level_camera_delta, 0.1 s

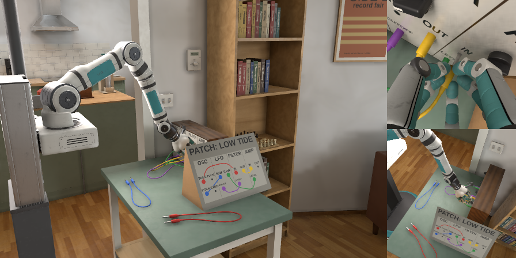R -10 608 1667, 58 75 32, 26 20 -95, 17, tips 0 -16 146, 15 -5 146, 9 13 147, -9 15 147, -15 -7 147. Base. Camera 735, 0 27 96, 100 1 0

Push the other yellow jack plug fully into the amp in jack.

R502498502500500500503t500501500i500500500m500500500r497464479l513533482 B500500500
